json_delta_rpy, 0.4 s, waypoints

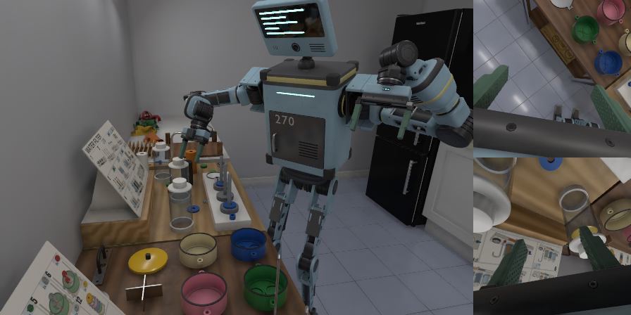R 443 -291 233, 50 7 -86, -15 99 0, 70. L 396 392 456, 44 -1 -90, 0 -100 1, 110. Base. Camera 1253 583 654, -75 -58 -33, -62 79 1

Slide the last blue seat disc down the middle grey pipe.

{"right": {"position": {"x": 7.9, "y": 24.6, "z": -152.2}, "rotation": {"roll": -0.1, "pitch": 0.1, "yaw": -8.3}}, "left": {"position": {"x": -0.2, "y": -0.1, "z": 0.1}}, "base": {"forward": -0.2, "left": 0.1, "turn_left": 0.0}}
